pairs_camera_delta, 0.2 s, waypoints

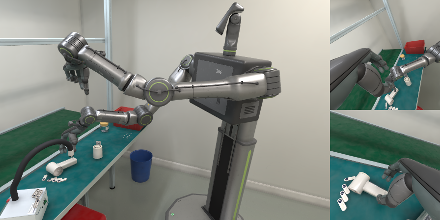R -537 231 1136, -11 99 4, -87 -11 47, 53, tips 18 20 148, 28 91 149, 8 91 149, -12 48 78, -26 46 71. L -354 -96 914, -2 83 55, 45 50 -74, 42, tips 18 -26 147, 28 -86 149, 8 -86 149, -12 -48 78, -25 -47 71. Camera 731, 7 -94 -35

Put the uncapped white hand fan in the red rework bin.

R: position x=-2 y=+27 z=-1 rotation rx=-0.3 ry=+0.7 rz=+0.2 grip=+5 thumb thumb_x=+0 thumb_y=-2 thumb_z=+0 index index_x=+0 index_y=+2 index_z=+0 middle middle_x=+0 middle_y=+2 middle_z=+0 ring ring_x=+0 ring_y=+0 ring_z=+0 little little_x=+1 little_y=+0 little_z=+0 | L: position x=+0 y=+0 z=+0 grip=-1 thumb thumb_x=+0 thumb_y=+0 thumb_z=+0 index index_x=+0 index_y=+0 index_z=+0 middle middle_x=+0 middle_y=+0 middle_z=+0 ring ring_x=+0 ring_y=+0 ring_z=+0 little little_x=+0 little_y=+0 little_z=+0
